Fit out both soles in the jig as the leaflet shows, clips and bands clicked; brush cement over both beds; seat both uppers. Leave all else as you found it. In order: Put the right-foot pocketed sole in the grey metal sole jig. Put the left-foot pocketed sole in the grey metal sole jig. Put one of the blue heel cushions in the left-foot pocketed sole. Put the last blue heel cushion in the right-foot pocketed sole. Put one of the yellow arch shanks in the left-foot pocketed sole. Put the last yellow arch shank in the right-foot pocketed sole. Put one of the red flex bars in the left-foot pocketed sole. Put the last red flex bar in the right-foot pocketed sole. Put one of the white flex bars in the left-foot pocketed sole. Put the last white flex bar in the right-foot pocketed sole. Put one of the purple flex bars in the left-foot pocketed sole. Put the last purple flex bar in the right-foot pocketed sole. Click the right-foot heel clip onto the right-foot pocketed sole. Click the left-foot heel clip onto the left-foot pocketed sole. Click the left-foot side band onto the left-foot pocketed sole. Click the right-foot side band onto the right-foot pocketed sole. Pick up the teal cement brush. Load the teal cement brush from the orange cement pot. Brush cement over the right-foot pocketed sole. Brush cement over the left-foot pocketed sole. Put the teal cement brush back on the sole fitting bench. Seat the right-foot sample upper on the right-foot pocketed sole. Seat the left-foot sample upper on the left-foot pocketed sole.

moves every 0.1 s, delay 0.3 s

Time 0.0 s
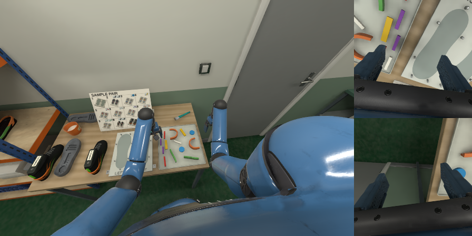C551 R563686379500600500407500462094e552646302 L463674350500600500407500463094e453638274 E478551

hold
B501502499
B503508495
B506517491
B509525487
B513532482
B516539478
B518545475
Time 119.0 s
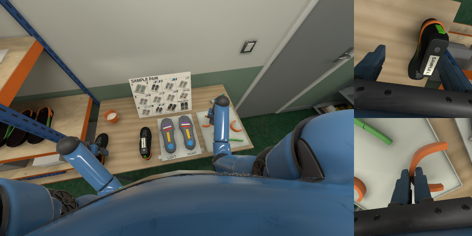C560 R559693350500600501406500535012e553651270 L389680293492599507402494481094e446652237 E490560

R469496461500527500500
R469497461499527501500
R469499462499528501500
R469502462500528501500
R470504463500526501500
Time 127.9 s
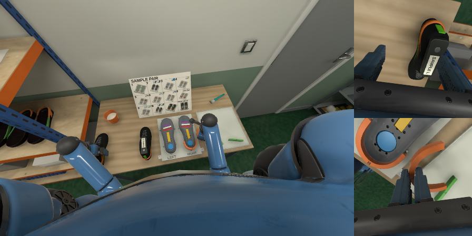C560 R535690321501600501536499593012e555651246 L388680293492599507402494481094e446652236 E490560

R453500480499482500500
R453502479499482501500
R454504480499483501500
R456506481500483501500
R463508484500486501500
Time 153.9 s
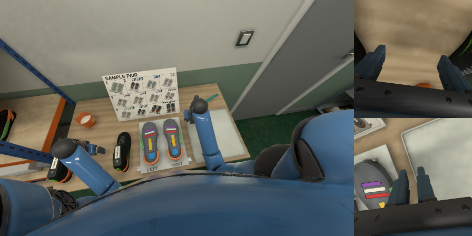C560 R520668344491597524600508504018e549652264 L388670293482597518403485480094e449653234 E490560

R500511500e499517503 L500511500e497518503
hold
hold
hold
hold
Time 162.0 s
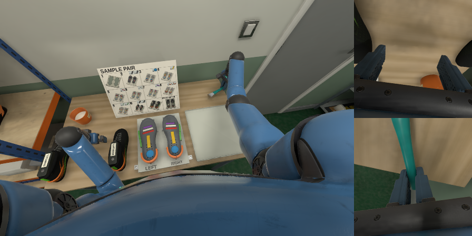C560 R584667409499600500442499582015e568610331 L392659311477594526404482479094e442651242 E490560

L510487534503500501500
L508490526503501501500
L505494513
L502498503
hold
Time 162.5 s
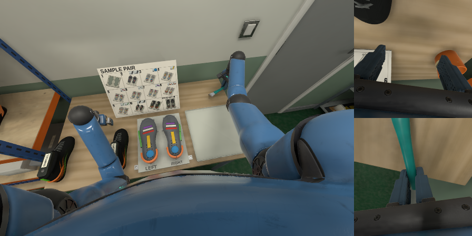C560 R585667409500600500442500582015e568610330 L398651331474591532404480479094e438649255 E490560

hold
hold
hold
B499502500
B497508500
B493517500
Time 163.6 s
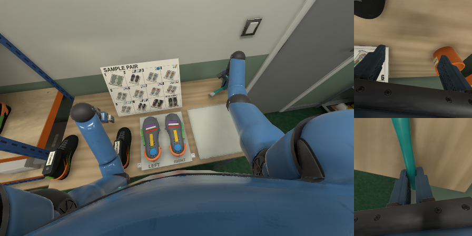C560 R584667409499600500442500582015e565610329 L398651331474591533404480479094e435649254 E490560

B480549500
B480548500
B481546500
B482542500
B485537500
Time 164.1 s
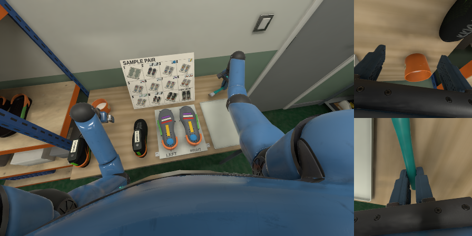C560 R584667409500600500442500582015e566610329 L399651332474591533404480479094e435649255 E490560

B487531500
B490523500
B494514500
B498506500
hold
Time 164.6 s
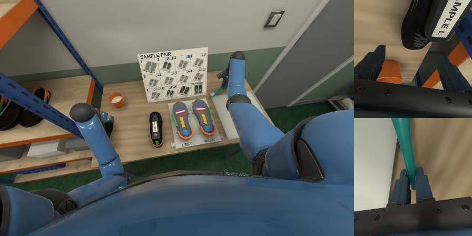C560 R585667409500600501442500582015e568610330 L399651332474591533404481479094e438649256 E490560

hold
hold
hold
hold
hold
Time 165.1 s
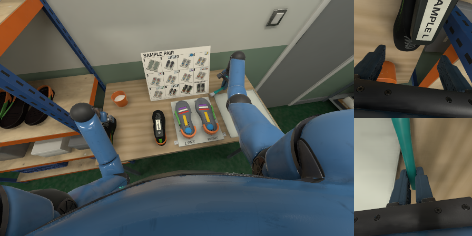C560 R584667409500600500442500582015e568610330 L398651332474591533404480479094e437649256 E490560

hold
hold
hold
L506489498505501499500
L512480495509502497500
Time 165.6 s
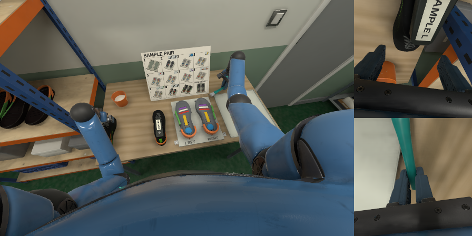C560 R585667409500600500442500582015e568610331 L399651332474591533404480479094e438649256 E490560

L514478494510502497500
R499497499 L513481496509501498500
R493487499501498499500 L508489498506501499500
R484476498502495497500
R470475496504492494500 L500500500
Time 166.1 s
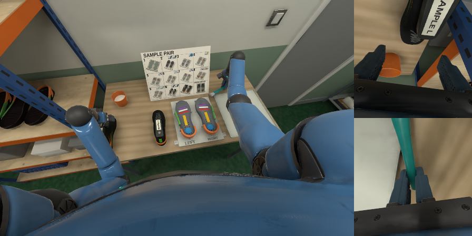C560 R584667409500600500442500582015e568610331 L404643330478587545403486479094e439650253 E490560

R459477494506489492500
R453479494506487492500
R453480494507487492500
R453484494508487492500
R452487494508487493500
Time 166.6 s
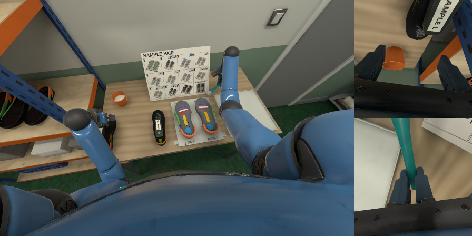C560 R570655407509599509431499573015e557620325 L405641330479585548403487479094e439650252 E490560

R450488495508487494500
R450489495509487494500
R450489494510487494500
R450488494510487494500
R449487495510487495500
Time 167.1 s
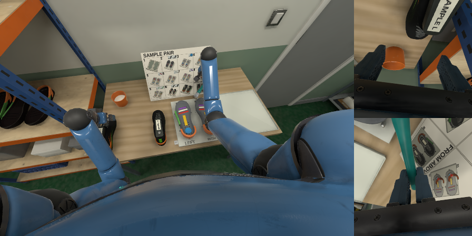C560 R543647404518594528415500553015e542628316 L405641330479585548403487479094e439650252 E490560

R449488495510486496500
R449488495511486497500
R449487495511487497500
R448487494511487497500
R448488494511486498500
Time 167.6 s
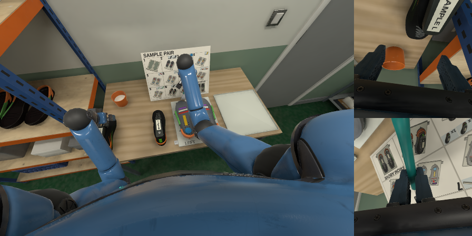C560 R514640401516585550404501529015e530632307 L405641330479585548403487479094e439650252 E490560

R447488494512486499500
R448487494512487500500
R447488494511486500500
R447488494511486500500
R447488493512486501500
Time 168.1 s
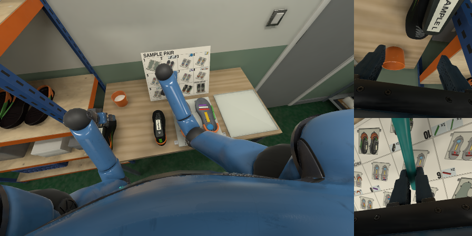C560 R485633398504571570400501505015e521634300 L405641330479585548403487479094e439650252 E490560

R446488492512486502500
R446489492512486503500
R446489493511487503500
R446489492511486503500
R446489492511486504500
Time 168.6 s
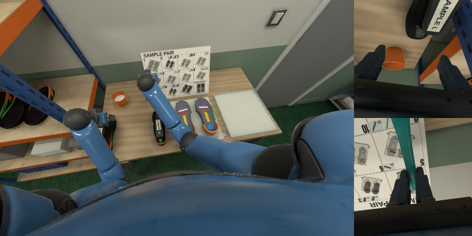C560 R455627394483554583402502479015e514633294 L405641330479585548403487479094e439650252 E490560

R446490491511486505500
R446491491511486506500
R445492491510486506500
R448495491509486506500
R459502492507489505500
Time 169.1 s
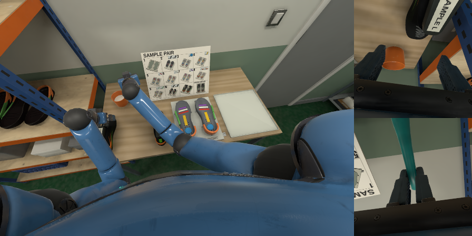C560 R425621389458534584411502455015e507630292 L405641330479585548403487479094e439650252 E490560

R472512495505492504500
R486519498
R497524500501499501500
R501526500
R501526500
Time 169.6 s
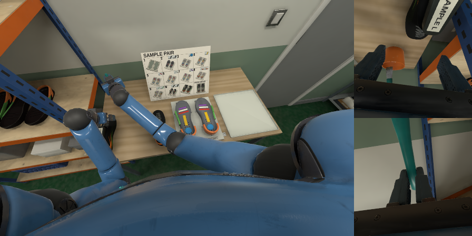C560 R403623385439518578421502438015e502627293 L405641330479585548403487479094e440650252 E490560

R501525500
R501522500
R501513500
R500503501
R500491500
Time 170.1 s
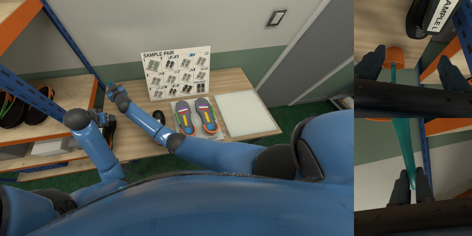C560 R402637385439517578421502438015e503628292 L405641330479585548403487479094e439650252 E490560

R500481500
R500477500
R500476500
R500478500
R500481500
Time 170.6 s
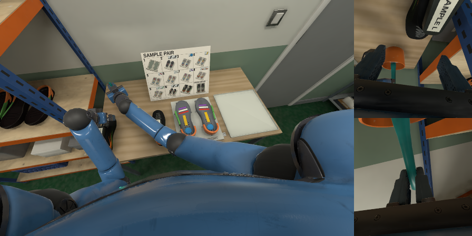C560 R402634385439517578421502438015e503628292 L405641330479585548403487480094e439650252 E490560

R500489500
R500496500
hold
hold
hold
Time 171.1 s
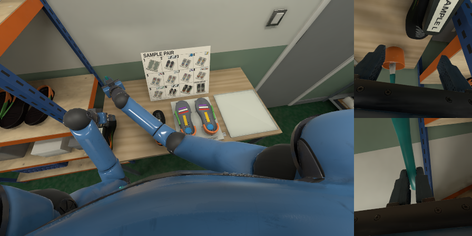C560 R402625385439517578421502438015e502627293 L405641330479585548403487479094e439650252 E490560

hold
hold
R505485500499500499500
R513472501498499498500
R529478503496498497500
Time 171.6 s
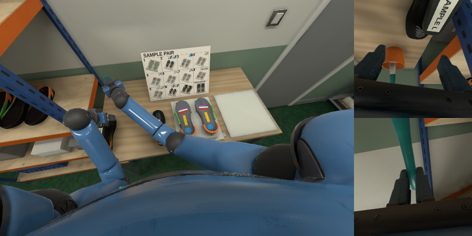C560 R402625385439517578421502438015e502627293 L405641330479585548403487479094e439650252 E490560

R545492504494497496500
R553499505494496495500
R554503505494496494500
R553506505493497493500
R553507505493497493500
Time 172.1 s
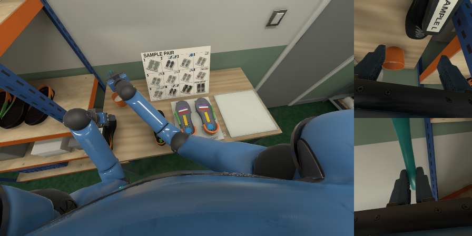C560 R418617386438526574424502435015e511632294 L405641330479585548403487480094e439650252 E490560

R553507505493497494500
R554508505493497494500
R554509506494497493500
R554510505494496493500
R554511505493497493500
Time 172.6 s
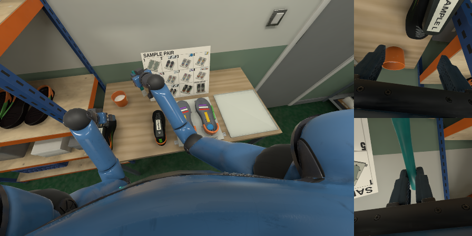C560 R447620389437542565429502430015e525638296 L405641330479585548403487480094e439650252 E490560

R554512505493497493500
R554512505494497493500
R554513505494497493500
R554513505494497493500
R553514505494497492500
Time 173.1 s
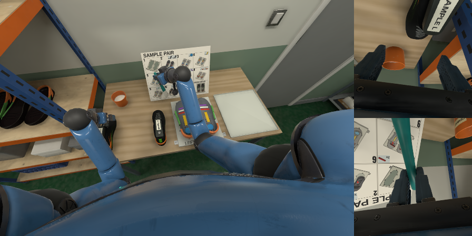C560 R476626391439557555434503425015e537639299 L405641330479585548403487480094e439650252 E490560

R552516505494497492500
R550517504495497493500
R542518503496498494500
R531517503497499495500
R516510501498499497500
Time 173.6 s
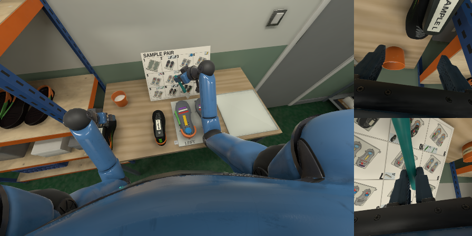C560 R506634394445570545440503420015e547638303 L405641330479585548403487480094e439650252 E490560

R504503500
hold
hold
hold
hold
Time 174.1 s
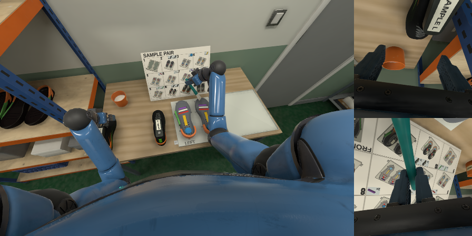C560 R517640395448575541442503419015e550638303 L405641330479585548403487480094e439650252 E490560

R501507500
R501514500500500501500
R500514500
R501511499
R507506498
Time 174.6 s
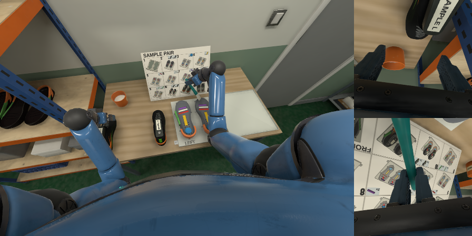C560 R517642395448575541442503419015e550639302 L405641330479585548403487479094e439650252 E490560

R514502497
R517501494
R516501493500502500500
R516501499500510500500
R517501506500517499500
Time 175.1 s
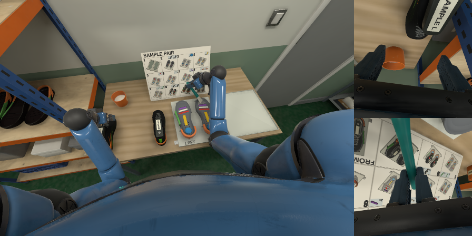C560 R521646394448575541441503419015e553640300 L405641330479585548403487479094e439650252 E490560

R521502508499523498500
R525502505498527498500
R528503496498529498500
R530504487497529498500
R529504479497526498500
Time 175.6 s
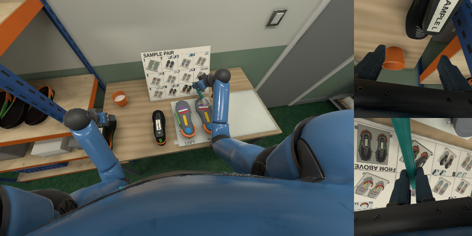C560 R531647395463576553421503439015e553643295 L405641330479585548403487479094e439650252 E490560

R523504473497522497500
R510504465498510497500
R498502459499498498500
R495502456499492498500
R496502457499492497500
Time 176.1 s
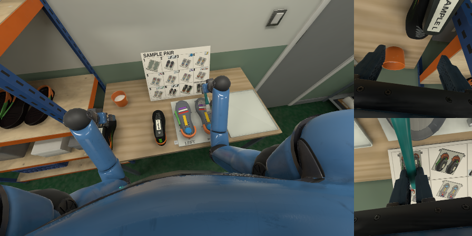C560 R545649385493580560402505482015e551648282 L405641330479585548403487479094e439650252 E490560

R505502463498501497500
R513502471499510498500
R511502478499511499500
R507501483500508500500
R506500488501508501500
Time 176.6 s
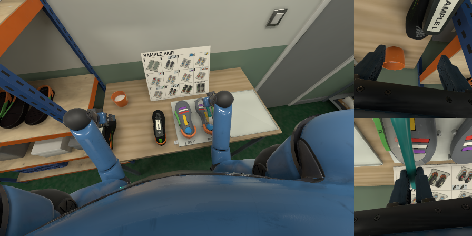C560 R546650363495581558403509478015e552651264 L405641330479585548403487479094e439650252 E490560

R508499491501512501500
R514500494501518501500
R519500496501522501500
R521501496500523501500
R520500494500523501500
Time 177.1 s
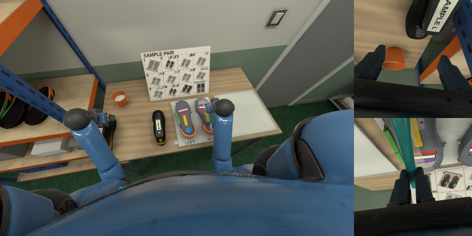C560 R551650355507581559400508500015e552652258 L405641330479585548403487479094e439650252 E490560

R516500492500521501500
R512500492500516501500
R502500497500503500500
R491501503499489499500
R484501506499481498500
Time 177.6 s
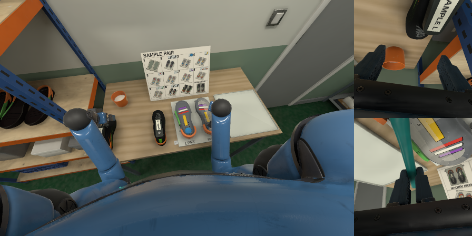C560 R561650353528580553409506540015e552652259 L405641330479585548403487480094e439650252 E490560

R481500506500477498500
R480499505501475499500
R480499504501475499500
R484500505501479499500
R489500507502484500500
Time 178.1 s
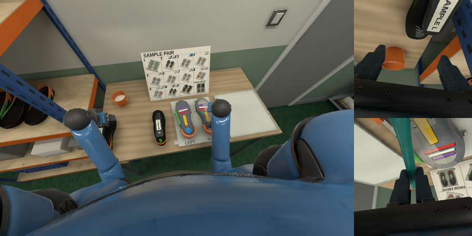C560 R555650355516580558402508516015e552652257 L405641330479585548403487479094e439650252 E490560

R493500512502489499500
R494499517502492499500
R489499522502490501500
R485498527502488502500
R492497535502495503500
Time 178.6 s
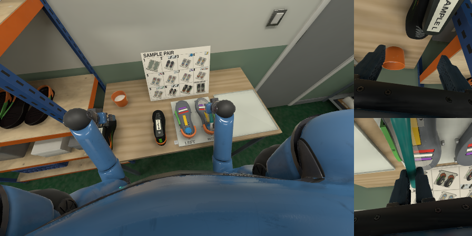C560 R548650359498578562402510485015e552652260 L405641330479585548403487479094e439650252 E490560

R502497541503505504500
R506497543503508503500
R504497542503505502500
R493496536504493502500
R481495529505481503500
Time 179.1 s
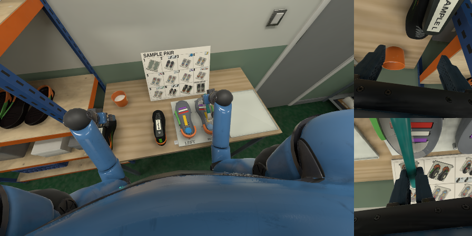C560 R545649378490576565402506479015e552649276 L405641330479585548403487479094e439650252 E490560

R473494521506475503500
R470494515506472503500
R471495505505471503500
R474497496503472503500
R478498492502475502500
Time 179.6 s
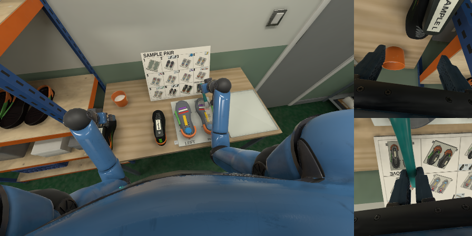C560 R536647395470570565411504454015e553646288 L405641330479585548403487479094e439650252 E490560

R482498492501480502500
R484498497501488502500
R484499504501495502500
R483499506
R484499504
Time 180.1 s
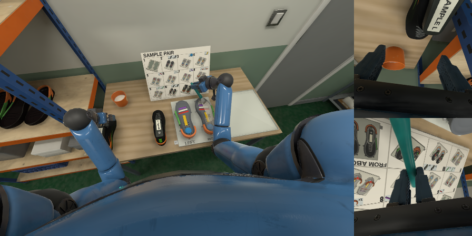C560 R524645393441565548439503421015e554643294 L405641330479585548403487479094e439650252 E490560

R491499501
hold
hold
hold
R507500499500500501500
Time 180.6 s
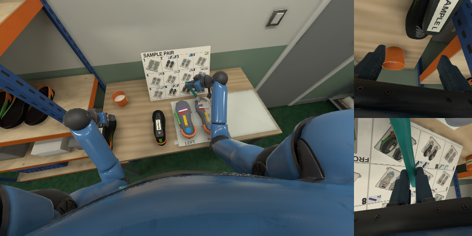C560 R517645395439564547441503419015e553643295 L405641330479585548403487479094e439650252 E490560

R514500497
R516500494501500500500
R516501494501502500500
R516502499500509499500
R517502505499517499500
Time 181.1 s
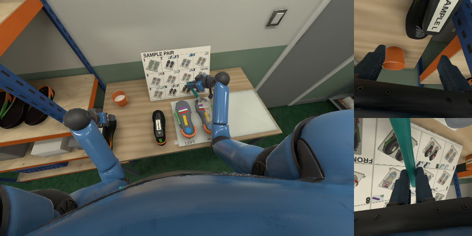C560 R521645394438563547441503419015e554643294 L405641330479585548403487480094e439650252 E490560

R520502507499523499500
R525502506499527499500
R529503497497529498500
R531504487497528497500
R528504479497526497500
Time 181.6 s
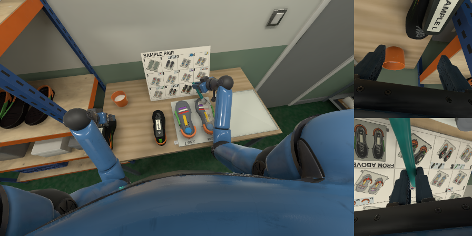C560 R531646395455565562421503439015e554646287 L405641330479585548403487479094e439650252 E490560

R523504473497523498500
R511503466498511498500
R499502460498499498500
R494502457499493498500
R495502457499492497500
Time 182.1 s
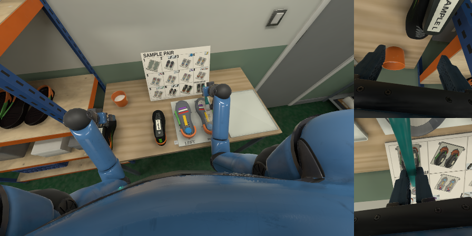C560 R545648385490569571402505481015e552650273 L405641330479585548403487479094e439650252 E490560

R504502463499500497500
R512502470499509498500
R511502478499510499500
R507501483500507500500
R506500487501508501500
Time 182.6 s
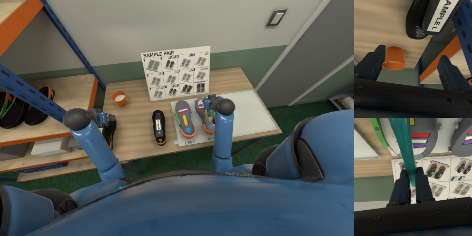C560 R546649363491571570403509478015e552652254 L405641330479585548403487479094e439650252 E490560

R508500490501512501500
R514500494501518501500
R519500496501522501500
R521500495500524501500
R520500494500524501500
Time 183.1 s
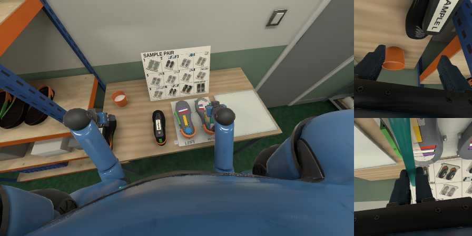C560 R551649355505571571400508499015e553651247 L405641330479585548403487479094e439650252 E490560

R517501492500521501500
R513501491500518502500
R506501492500511502500
hold
hold
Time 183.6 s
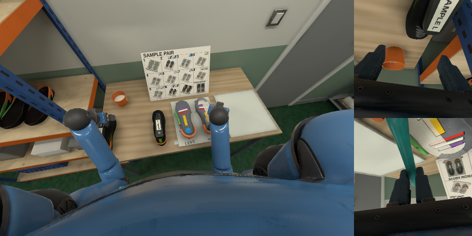C560 R561649353532570564408506540015e553651249 L405641330479585548403487480094e439650252 E490560

hold
R492489500499498500500
R483476502501496499500
R469472507504493498500
R457478511506491497500
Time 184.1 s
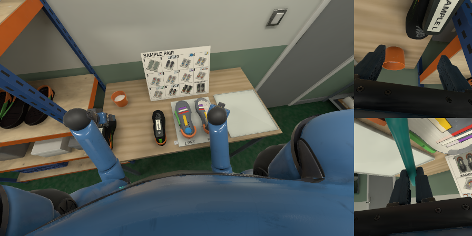C560 R562648352536570562411504546015e553651250 L405641330479585548403487480094e439650252 E490560

R451484513507489497500
R449488514508488498500
R448490514509488499500
R448490513509488499500
R448490512508488498500
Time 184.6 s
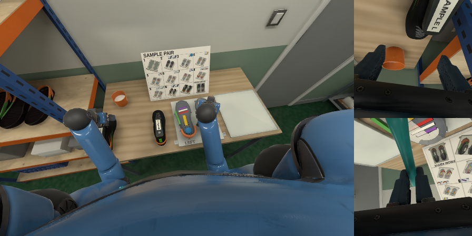C560 R541636357528562574405505532015e551652258 L405641330479585548403487479094e439650252 E490560

R448489512508489499500
R448490512509489500500
R448490513509488500500
R447490512508488500500
R447491511508488500500
